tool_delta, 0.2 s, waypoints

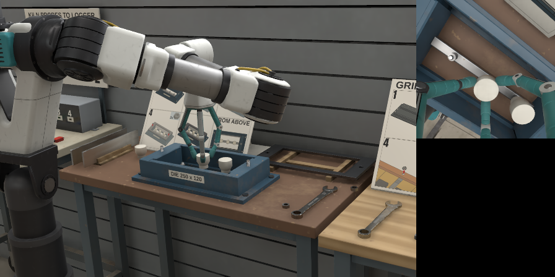R -50 546 1558, 0 100 0, 88 0 -47, 33, tips 0 -22 199, 21 12 199, -19 11 199. Base. Camera 1467, -2 30 95, 100 6 0

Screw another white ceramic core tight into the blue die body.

R500499500500500498485t500504499i494497499m504497499 B500500500
